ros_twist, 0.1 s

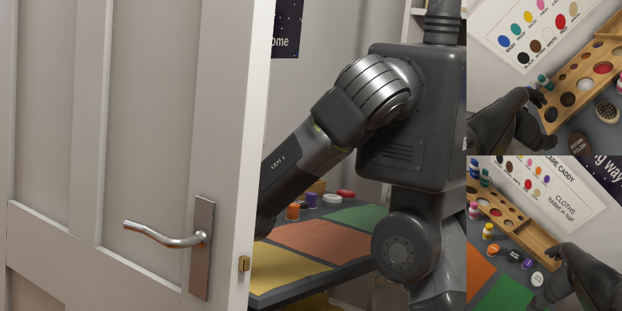R 372 -410 189, 0 0 -100, 100 0 0, 96, tips 15 -12 123, 21 106 124, 4 106 125, -13 107 122, -28 104 102. L 547 82 124, 0 0 -100, -97 24 0, 63, tips 15 -8 124, 24 -86 125, 6 -86 125, -10 -40 66, -21 -39 60. Base. Camera -520 1343 537, 57 -80 -20, -80 -59 8

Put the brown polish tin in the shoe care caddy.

right_twist: {linear: {x: 0.000, y: 0.000, z: 0.000}, angular: {x: 0.00, y: 0.00, z: 0.00}}
right_gripper: {position: 0.096}
right_thumb: {thumb_x: 0.000, thumb_y: 0.000, thumb_z: 0.000}
right_index: {index_x: 0.000, index_y: 0.000, index_z: 0.000}
right_middle: {middle_x: 0.000, middle_y: 0.000, middle_z: 0.000}
right_ring: {ring_x: 0.000, ring_y: 0.000, ring_z: 0.000}
right_little: {little_x: 0.000, little_y: 0.000, little_z: 0.000}
left_twist: {linear: {x: -0.043, y: 0.001, z: -0.048}, angular: {x: 0.00, y: 0.00, z: 0.00}}
left_gripper: {position: 0.072}
left_thumb: {thumb_x: 0.000, thumb_y: 0.000, thumb_z: 0.000}
left_index: {index_x: 0.000, index_y: 0.000, index_z: 0.000}
left_middle: {middle_x: 0.000, middle_y: 0.000, middle_z: 0.000}
left_ring: {ring_x: 0.000, ring_y: 0.000, ring_z: 0.000}
left_little: {little_x: 0.000, little_y: 0.000, little_z: 0.000}
cmd_vel: {linear: {x: 0.000, y: 0.000}, angular: {z: 0.00}}
